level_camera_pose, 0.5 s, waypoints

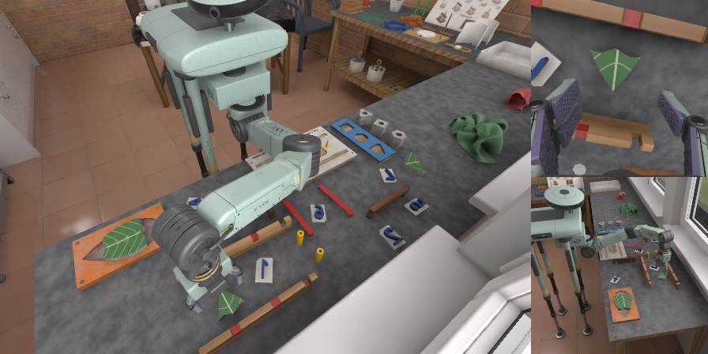R -116 549 161, 0 100 0, -74 0 -67, 83. Base. Camera 638, -1 75 66, 100 2 0
R471637290500600500426500433083 B500500500

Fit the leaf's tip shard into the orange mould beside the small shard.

R476647287500600500428500430083
